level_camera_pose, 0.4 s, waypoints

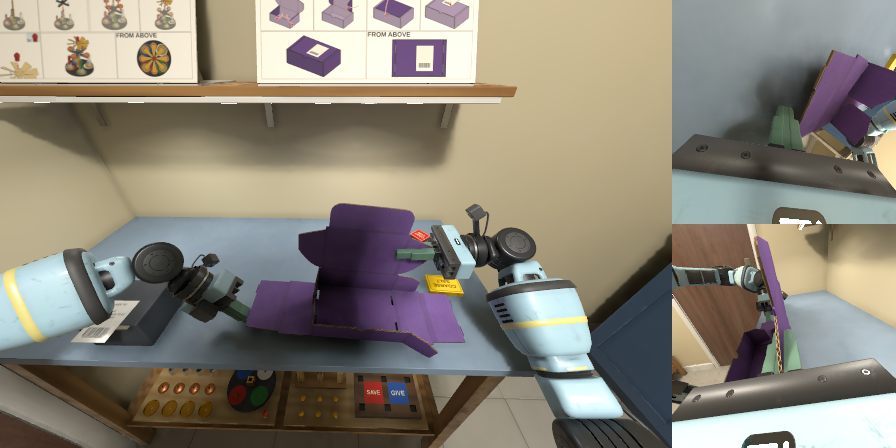R 135 312 356, -100 6 4, 3 -7 100, 2. L -183 443 289, 61 79 -1, 79 -61 -1, 0. Base. Camera 465, 0 56 83, 100 0 0
R534578339400506504503493600002 L454611322561579499579439499000 B500500500

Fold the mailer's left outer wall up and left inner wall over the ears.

R531580338401511504503493600000 L455610322
